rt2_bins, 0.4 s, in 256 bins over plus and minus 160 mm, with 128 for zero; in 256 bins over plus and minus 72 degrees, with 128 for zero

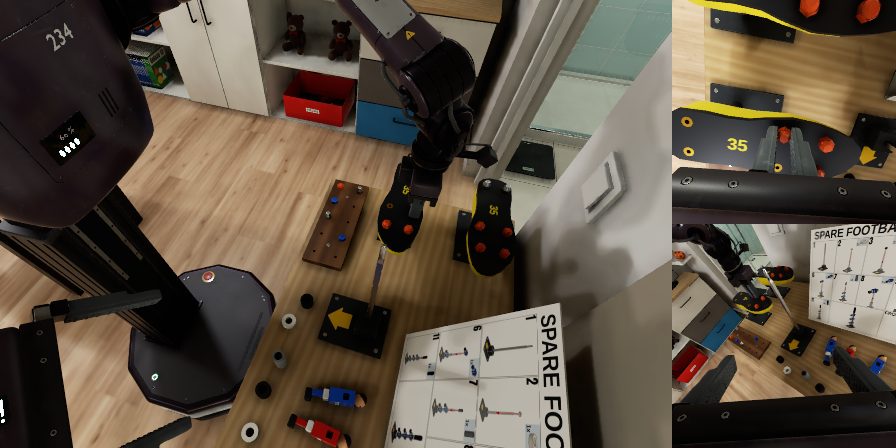R 370 -241 334, 53 64 -56, 56 -76 -33, 110. L 597 164 149, 0 0 -100, 3 -100 0, 14. Base. Camera 551 -282 669, -15 57 -81, 97 25 0

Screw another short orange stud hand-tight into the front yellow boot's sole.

0 128 128 128 128 128 128 0 127 128 128 127 129 42 236 128 128 128
